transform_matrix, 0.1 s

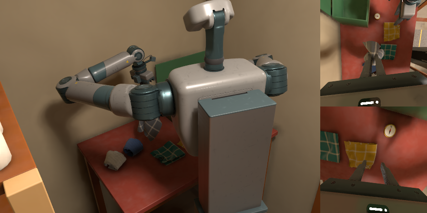R 447 -117 87, -11 -4 -99, 35 -94 0, 56. L 509 160 282, 3 -17 -99, -86 -51 6, 13. Base. Camera -766 358 980, 85 -17 -50, -24 -97 -7
right matrix: 0.930 0.350 -0.112 0.447 0.348 -0.937 -0.043 -0.117 -0.120 0.001 -0.993 0.087; gripper: 0.056
left matrix: 0.513 -0.858 0.026 0.509 -0.844 -0.510 -0.169 0.160 0.158 0.065 -0.985 0.282; gripper: 0.013
base: 0.000 0.000 0.000

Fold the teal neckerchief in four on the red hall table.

right matrix: 0.930 0.350 -0.112 0.447 0.348 -0.937 -0.041 -0.118 -0.119 0.000 -0.993 0.086
left matrix: 0.337 -0.939 0.070 0.552 -0.921 -0.344 -0.180 0.130 0.193 -0.004 -0.981 0.290; gripper: 0.006
